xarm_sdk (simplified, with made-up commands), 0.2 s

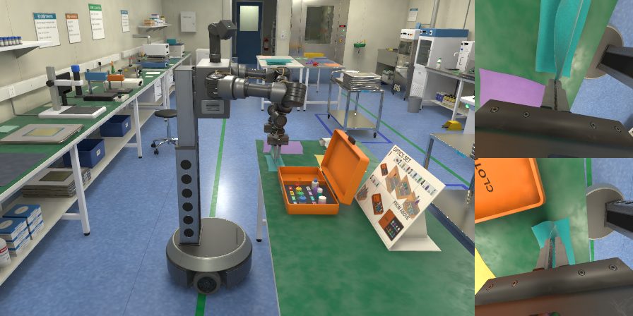R 390 -178 82, 0 0 -100, -100 2 0, 7. L 389 41 83, 0 0 -100, -100 1 0, 2. Base. Camera 158 -2020 784, 1 93 -36, 100 0 1
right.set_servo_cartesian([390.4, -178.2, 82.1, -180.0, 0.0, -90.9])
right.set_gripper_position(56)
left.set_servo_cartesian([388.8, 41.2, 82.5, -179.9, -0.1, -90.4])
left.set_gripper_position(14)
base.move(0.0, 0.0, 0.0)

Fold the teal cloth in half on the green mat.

right.set_servo_cartesian([404.7, -178.3, 99.0, -180.0, -0.1, -90.9])
right.set_gripper_position(36)
left.set_servo_cartesian([403.5, 41.0, 99.0, -179.9, 0.0, -90.4])
left.set_gripper_position(0)
base.move(0.2, 0.0, 0.0)
